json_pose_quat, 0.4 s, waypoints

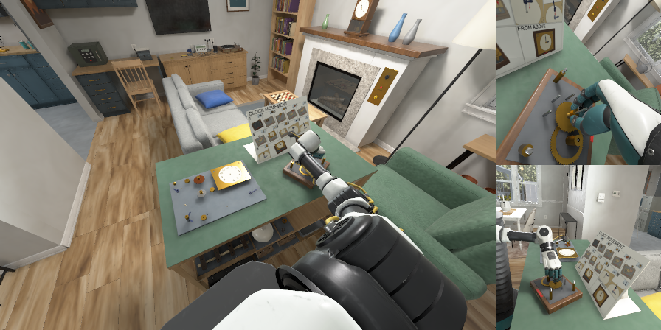R 382 -686 79, 0 -2 -100, 12 -99 2, 3, tips 15 37 124, 24 59 125, 6 52 124, -10 43 56, -22 42 51. Base. Head -35 46. Camera 56 -53 698, 57 -40 -72, -58 -81 0
{"arm": {"position": [0.382, -0.686, 0.079], "rotation": [0.010, 0.998, 0.059, -0.002], "gripper": 0.003, "thumb": [0.015, 0.037, 0.124], "index": [0.024, 0.059, 0.125], "middle": [0.006, 0.052, 0.124], "ring": [-0.010, 0.043, 0.056], "little": [-0.022, 0.042, 0.051]}, "base": [0.000, 0.000, 0.000], "head": [-0.619, 0.800]}

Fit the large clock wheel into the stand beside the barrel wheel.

{"arm": {"position": [0.383, -0.684, 0.079], "rotation": [0.009, 0.998, 0.061, -0.004], "gripper": 0.004, "thumb": [0.015, 0.035, 0.124], "index": [0.024, 0.061, 0.125], "middle": [0.006, 0.054, 0.124], "ring": [-0.010, 0.044, 0.056], "little": [-0.021, 0.042, 0.051]}, "base": [0.000, 0.001, 0.000], "head": [-0.606, 0.801]}
